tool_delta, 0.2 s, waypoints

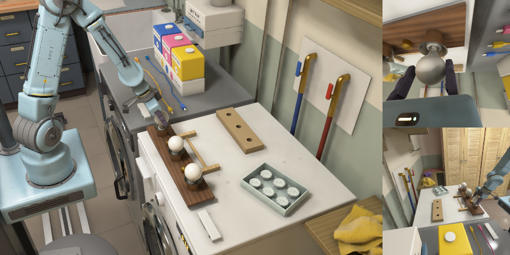R -119 781 1088, 43 90 6, -35 11 93, 62. Base. Camera 883, 0 61 79, 100 0 0

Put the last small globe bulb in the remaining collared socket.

R501504498500501494500 B500501500
